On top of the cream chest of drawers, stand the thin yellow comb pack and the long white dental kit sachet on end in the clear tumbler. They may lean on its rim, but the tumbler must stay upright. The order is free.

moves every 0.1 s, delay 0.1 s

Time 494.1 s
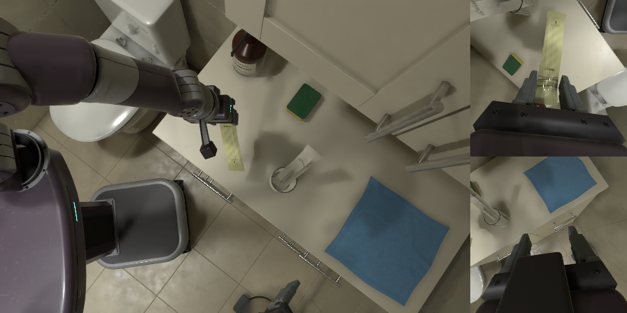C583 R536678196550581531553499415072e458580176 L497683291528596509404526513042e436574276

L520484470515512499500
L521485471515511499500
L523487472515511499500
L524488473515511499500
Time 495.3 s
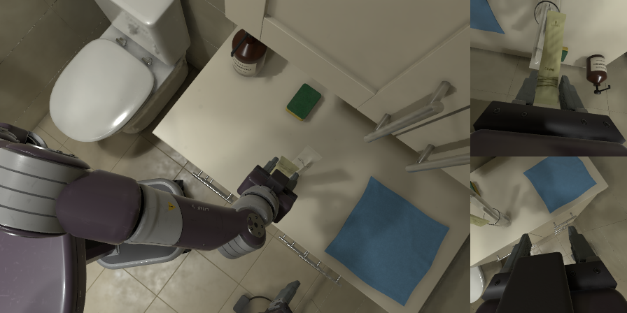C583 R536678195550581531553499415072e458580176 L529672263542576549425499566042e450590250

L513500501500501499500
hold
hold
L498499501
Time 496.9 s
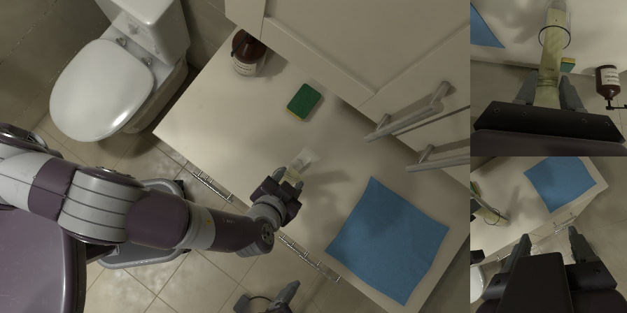C583 R536678195550581531553499415072e458580176 L533696261543575549425499566042e458606247

hold
hold
hold
L499500501500500501530
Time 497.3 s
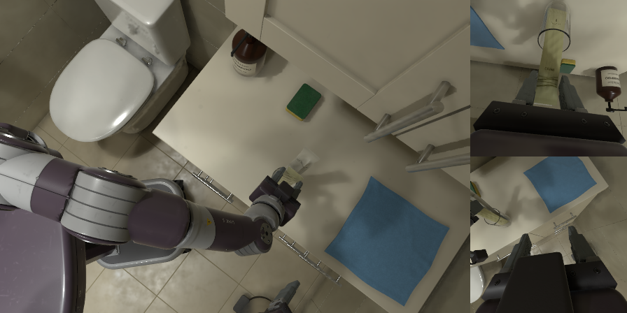C583 R536678195550581531553499415072e458580176 L533696261544575550425499566042e458607247

hold
hold
hold
L498497499500500499522
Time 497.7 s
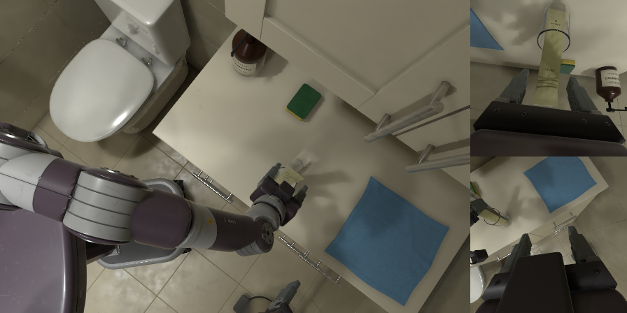C583 R536678195550581531553499415072e458580176 L533697261543575550425499566072e458607247

L495492496
L491484492
L487477488
L485472486
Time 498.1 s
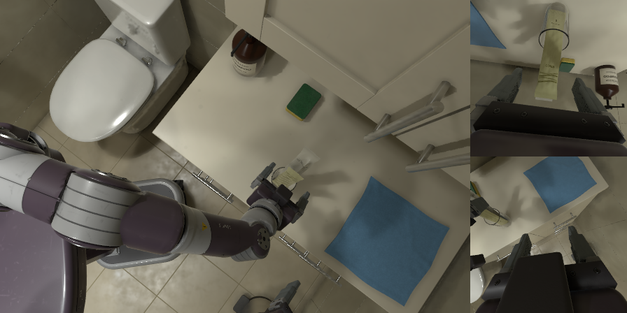C583 R536678195550581531553499415072e458580176 L530689257544575550426499567094e455601245

L483468483
L481466482
L482469484
L486474487
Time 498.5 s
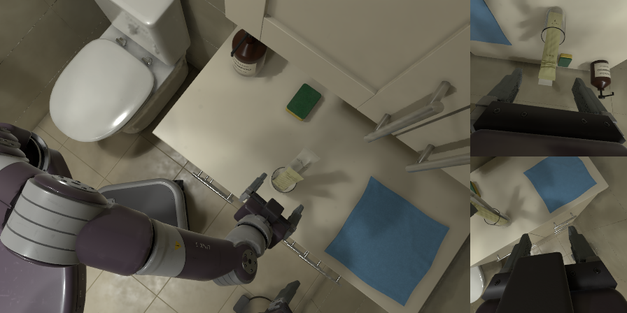C583 R536678195550581531553499415072e458580176 L524678250544575550426500567094e447591243

L492485493
L496494498
hold
hold
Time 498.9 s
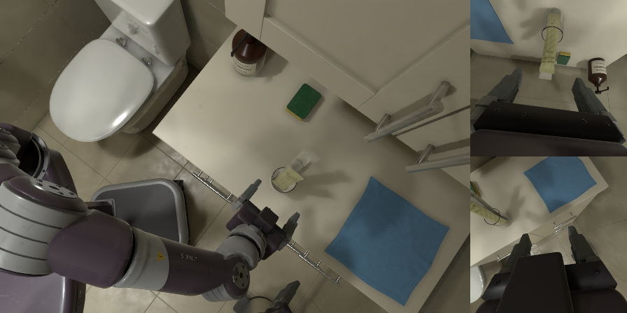C583 R536678195550581531553499415072e458580176 L522674248544575550425499567094e445589242

hold
hold
L498498501
L497498501
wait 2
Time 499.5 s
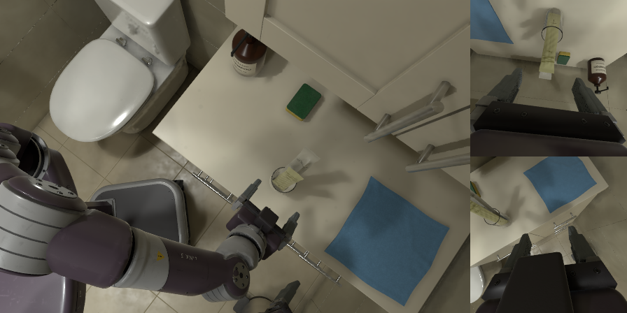C583 R536678195550581531553499415072e458580176 L521674248544575550425499567094e445589242

L499499501
hold
hold
hold
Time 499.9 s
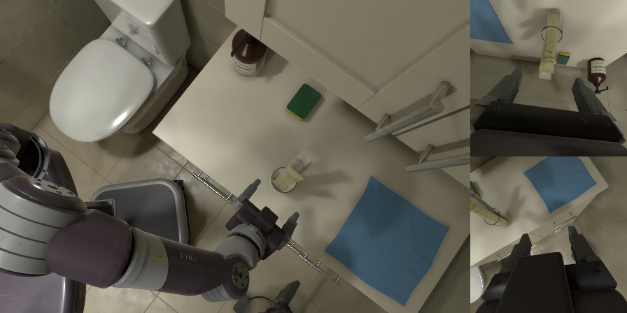C583 R536678195550581531553499415072e458580176 L522674248544575550425499567094e445589242

hold
hold
hold
hold
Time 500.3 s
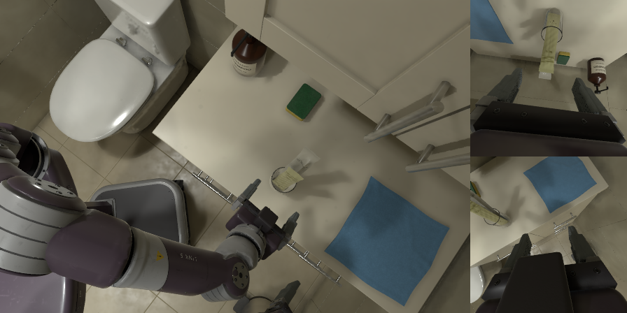C583 R536678195550581531553499415072e458580176 L522674248544575550425499567094e445589242

done
